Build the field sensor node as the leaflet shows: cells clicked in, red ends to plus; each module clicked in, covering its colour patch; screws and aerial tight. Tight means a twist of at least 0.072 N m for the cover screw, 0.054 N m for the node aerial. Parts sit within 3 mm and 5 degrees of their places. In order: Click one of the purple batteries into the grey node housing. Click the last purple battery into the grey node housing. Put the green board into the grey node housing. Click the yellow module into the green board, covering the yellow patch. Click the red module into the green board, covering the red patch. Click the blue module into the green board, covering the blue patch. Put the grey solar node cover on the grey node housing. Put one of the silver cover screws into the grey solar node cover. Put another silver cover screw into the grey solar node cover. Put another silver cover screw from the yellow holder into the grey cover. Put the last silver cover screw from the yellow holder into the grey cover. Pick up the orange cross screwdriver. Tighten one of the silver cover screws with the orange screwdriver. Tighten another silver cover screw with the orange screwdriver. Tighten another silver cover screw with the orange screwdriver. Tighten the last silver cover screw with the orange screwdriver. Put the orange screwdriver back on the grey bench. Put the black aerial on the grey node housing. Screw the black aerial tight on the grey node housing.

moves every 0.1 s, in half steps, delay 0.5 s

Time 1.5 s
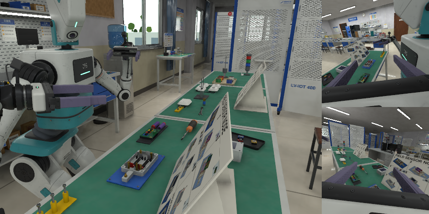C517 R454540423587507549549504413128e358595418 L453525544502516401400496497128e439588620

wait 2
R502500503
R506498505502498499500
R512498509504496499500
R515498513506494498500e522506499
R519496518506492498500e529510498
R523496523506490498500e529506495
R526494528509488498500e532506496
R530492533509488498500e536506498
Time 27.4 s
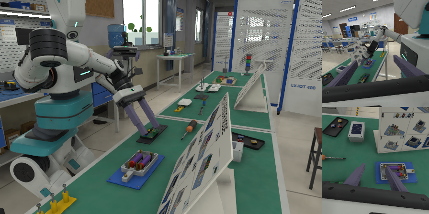C517 R492582453554579472454499411072e428506407 L453525544502516401400496497128e439588620

R496506551500438500500
R496506551501438502500
R495506549500438503500
R493510550498438501500e506502501
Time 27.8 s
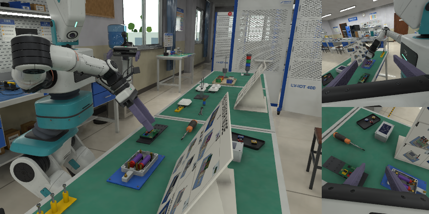C517 R492582465560580500500500400072e421510400 L453525544502516401400496497128e439588620

R492514549500438500500
R493518543500438500500
R491522537500440500500
R489524526500450500500
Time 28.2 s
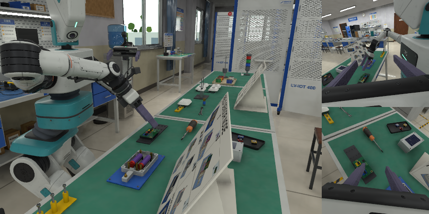C517 R491583476553580528546500411072e416513396 L453525544502516401400496497128e439588621

R492520516500462500500
R496512505499478498500
R498504501
hold
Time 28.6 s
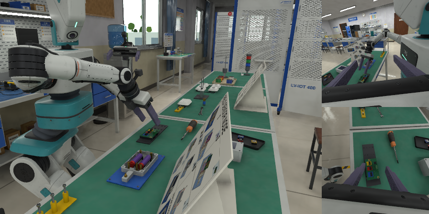C517 R490587486534581548582500442072e419516397 L453525544502516401400496497128e439588621

hold
R504518505
R506534508
R505538506
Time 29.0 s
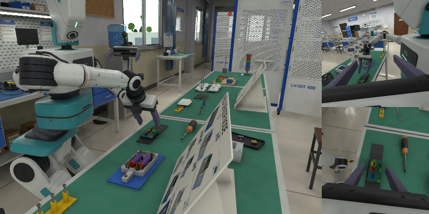C517 R488590489522581555593500463072e424521398 L453525544502516401400496497128e439588621

R505532504
R503528500
R500522500e505502504
R500512500
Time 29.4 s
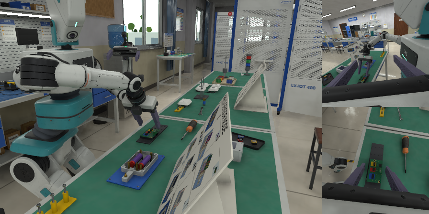C517 R489593490522581554593500463072e424521399 L453525544502516401400496497128e439588621

R500504500
hold
R500500500500500500460
R500500500500500500460
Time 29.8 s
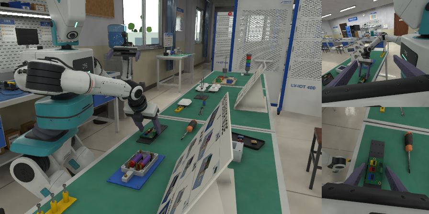C517 R489600491522581554593500463072e427524400 L453525544502516401400496497128e439588621

R500500500500500500460
R500500500500500500460
R500500500500500500490
R500500500500500500490
R500500500500500500490
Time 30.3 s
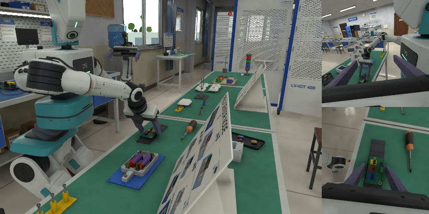C517 R489601491522581554593500463072e427524400 L453525544502516401400496497128e439588621

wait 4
R500480500
R500460500500504500500
R502454493500520500500
R505460486501538502500
R506466475501552502500
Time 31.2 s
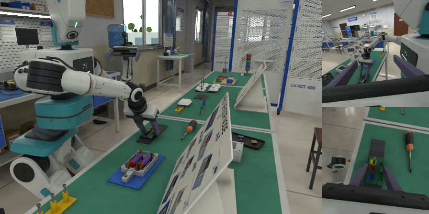C517 R489601491522581554593500463055e427524400 L453525544502516401400496497128e439588621

R506474465500558500500
R506478458500560500500e479466499
R505482454500562500500
R504486452500562500500
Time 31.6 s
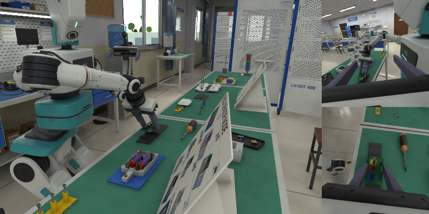C517 R490593490528581552588500453055e425521399 L453525544502516401400496497128e439588621

R502488450501562502500
R502490450501562502500e511482514
R500490450498562501500e520476523
R498492448498562501500e525478526
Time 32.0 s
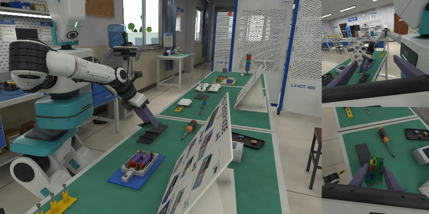C517 R491587482547581535560500420055e419513398 L453525544502516401400496497128e439588620

R498492448500562500500e527482525
R496494448500562500500e530482530
R494498449500562500500e530480533
R494498449500562500500
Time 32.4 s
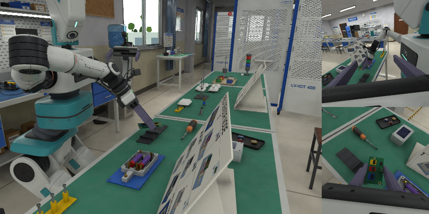C517 R491585470558581510516500401055e419510399 L453525544502516401400496497128e439588620

R491498449498562501500
R490500450498562501500
R491500452500560500500
R489500453500560500500e521496524
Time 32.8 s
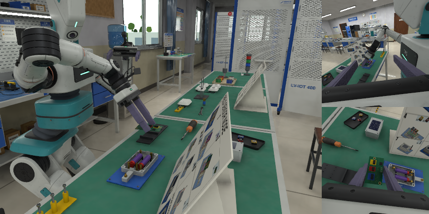C517 R491583459556581482469500405055e425506404 L453525544502516401400496497128e439588620

R489502453500560500500e520498523
R489504456500560500500e519504518
R486506455500562500500
R487508457500562500500
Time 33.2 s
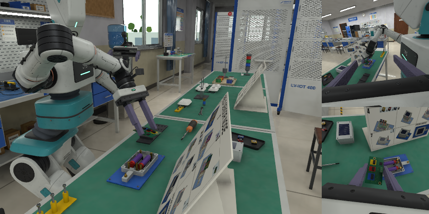C517 R489583447541581458428500430055e431503411 L453525544502516401400496497128e439588620

R487512460500560500500
R488520464498560501500
R490524470498556501500
R491526482499542498500
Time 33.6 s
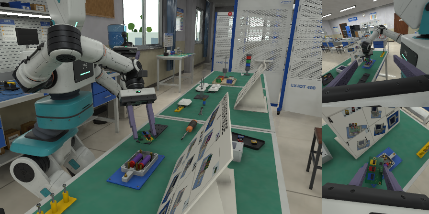C517 R486583437517581444404500471055e435504415 L453525544502516401400496497128e439588621

R494526492499528498500
R498516497500514500500
R500506500
hold
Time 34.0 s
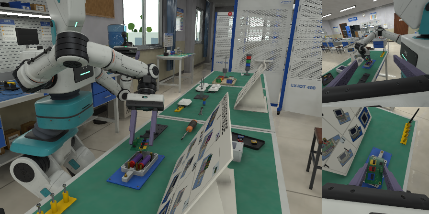C517 R483587429489581442402499518055e439508417 L453525544502516401400496497128e439588621

hold
R500510500500502500500
R500520500
R500524500
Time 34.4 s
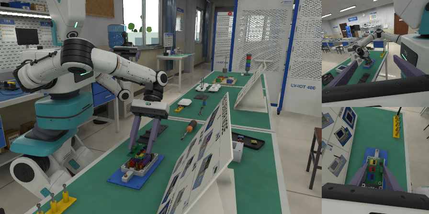C517 R482591427478581445407499536055e442512419 L453525544502516401400496497128e439588621

R500520500
R500516500
R500514500
R500510500
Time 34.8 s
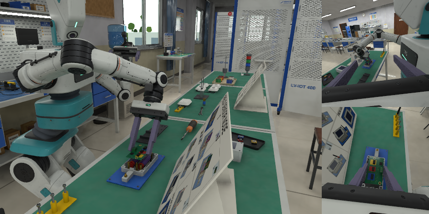C517 R482593427478581445407499536055e442513418 L453525544502516401400496497128e439588621

hold
hold
R500504500
R500500500502500499514
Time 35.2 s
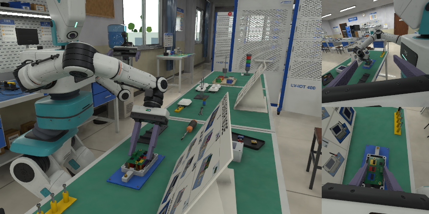C517 R482597427478581445407500537055e443515419 L453525544502516401400496497128e439588621

R500500500502500499509
hold
hold
hold
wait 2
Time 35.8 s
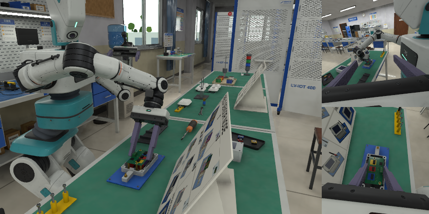C517 R482597427478581445407499537055e443515419 L453525544502516401400496497128e439588620

hold
hold
L500500497502500499500
L501500494504502499500
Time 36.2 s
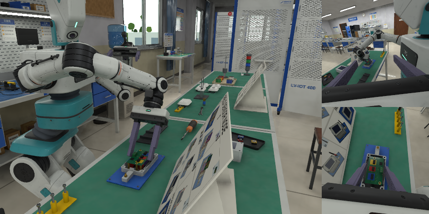C517 R482597427478581446407499536064e443515418 L453525544502516401400496497128e439588621

L501500492507504500500
L503500488512504499500
L503502485513502498500
L505502484516502498500
L509504483520502497500e527444525
L515508483523500497500e523438527
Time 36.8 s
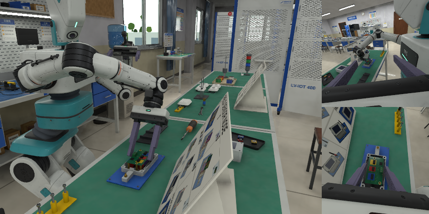C517 R482597427478581446407499536064e443515418 L453525543501518402400497498128e440587621

L518510487523496497500e521436527
L524512492526494498500e517430529
L530512497527490499500e513424530
L538512504527486499500e506422531
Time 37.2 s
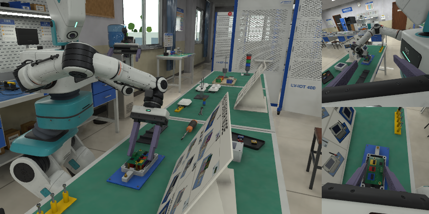C517 R482597427478581446407499536064e443515418 L454525539499530404400498501128e446579624

L545514513527482499500e495420534
L551512524527476499500e486424538
L557510535524472499500e476426538
L560506545520470500500e466430538
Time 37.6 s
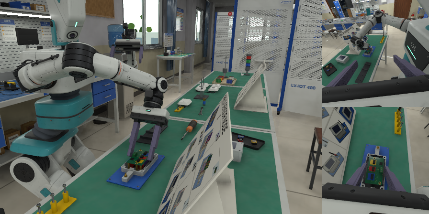C517 R482597427478581446407499536064e443515418 L459528537502548412400500497128e451564630

Re499500498 L560502555518468501500e461438535
L560498565514466502500e459448532
L557496572511464502500e455454530
L553496576508464501500e452464529
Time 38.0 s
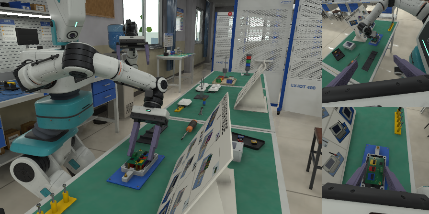C517 R482597427478581446407499536064e443515418 L469531540515566426402502482128e450546637

L545494579506464501500e452474526
L541492580502466503500e453476524
L534494577500470503500e455482520
L527496572498472501500e461496517
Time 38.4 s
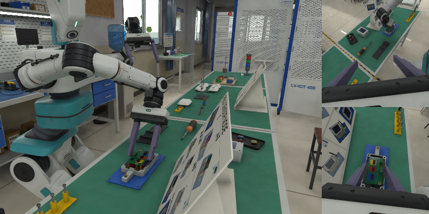C517 R482597427478581446407499537064e443515418 L483531554530575441409504458128e443532645

L521496564498476501500e464496515
L517498555498480501500e471500512
L512498546497482502500e479504509
L509500536497486502500e482500506
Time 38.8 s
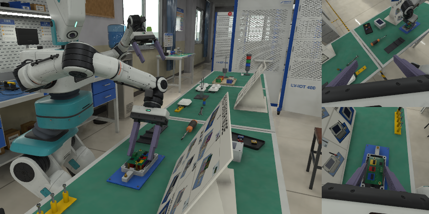C517 R482597427478581446407499536064e443515418 L493530571543577453423504436128e432526651

L507500525498492501500
L502500513500496500500
hold
L500500500
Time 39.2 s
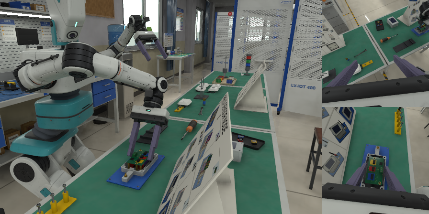C517 R482597427478581446407499536064e443515418 L497529585550577459435502424128e424525654

hold
hold
R500486500 L500500500
R500468500e495480504
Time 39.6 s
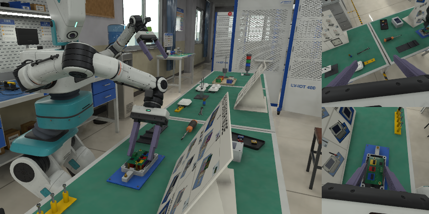C517 R482597427478581446407499536064e443515418 L498529589551577461440500420128e421525655

R500450500
R501440502
R500448500
R500464500
R500482500
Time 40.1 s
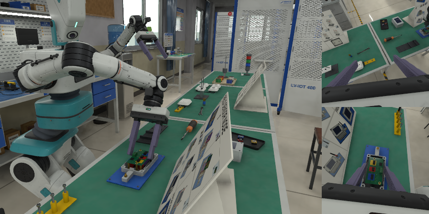C517 R482595427478581446407499536064e443515418 L498529589551577461440500420128e421525655

hold
hold
B500500499
B502500492
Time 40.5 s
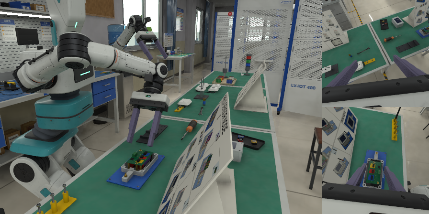C517 R482583427479581446407500536064e440509418 L498529590551577461440500420128e421525655

B506500480
R499502498 B510500465
B514499452
R499500496500502500500 L502500496 B517499442
B519499435
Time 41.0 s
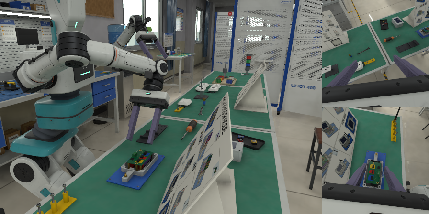C517 R482582427478581446407499537064e440508418 L498529589551577461439500420128e421525655

B520499431
R498500501 B520499430
B519499432
B518499437
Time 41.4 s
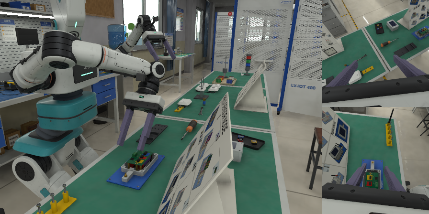C517 R474582414472581449412500548064e433508412 L510529573546577455430500428128e438525649

B516499445
B513499455
B509499468
R501498502 L500500503 B505500483
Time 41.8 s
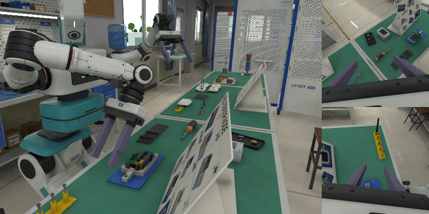C517 R457582393461581456425500566064e417508400 L527529541535577447417500445128e472525632

hold
R504498502 L499500506
hold
R500502500
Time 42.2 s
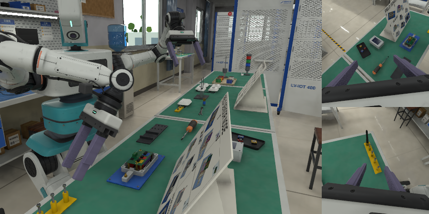C517 R442582381455581463436499577064e402508394 L534529515526577442409500459128e496525612

hold
hold
hold
L516514488500494500460
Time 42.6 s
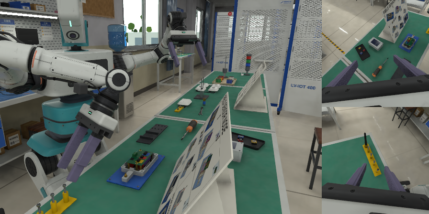C517 R441582380454581464438500578064e400508393 L534529514526577441408500460128e500525608

L535530476500486500460
L557546462500480500460
L574552449499474498500
L582552443499470498460
L585550440499470498460
